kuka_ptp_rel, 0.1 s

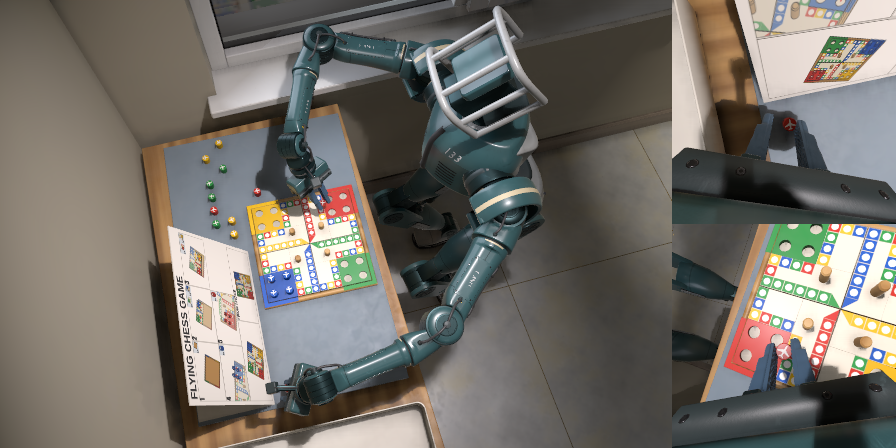R joints 97 31 -100 95 -60 68 -59, 432 -29 78, -22 43 -88, 90 43 -1, 19. L joints 83 43 -75 39 -86 71 -37, 666 423 61, 38 -22 -90, -50 -87 0, 29. Torso joints 247. Base. Camera 589 673 1576, -11 -38 -92, -95 31 -2

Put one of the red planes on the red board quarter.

R: PTP_REL {A1 -0.82, A2 -0.93, A3 0.01, A4 -0.23, A5 -0.28, A6 0.69, A7 -2.49}
R: GRIP(0.4)
